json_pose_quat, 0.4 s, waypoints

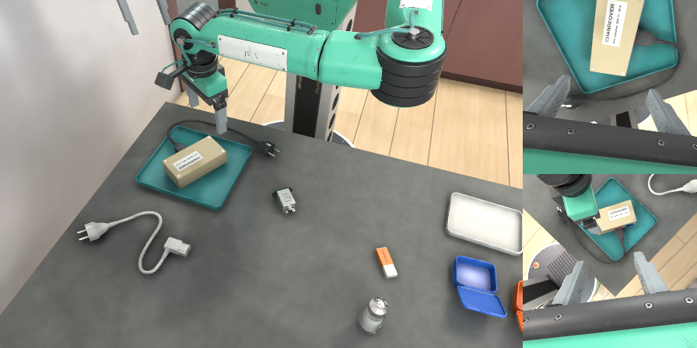R 444 -185 303, 24 41 -88, 86 -51 -1, 61. L 482 -42 144, 0 -1 -100, -42 -91 1, 98. Camera 1025 367 745, -57 -29 -77, -45 89 0
{"right": {"position": [0.444, -0.185, 0.303], "rotation": [0.124, -0.842, -0.481, -0.210], "gripper": 0.061}, "left": {"position": [0.482, -0.042, 0.144], "rotation": [0.004, 0.977, -0.212, -0.001], "gripper": 0.098}}

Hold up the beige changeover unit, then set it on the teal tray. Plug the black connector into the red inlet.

{"left": {"position": [0.482, -0.042, 0.146], "rotation": [0.003, 0.977, -0.212, -0.002]}}
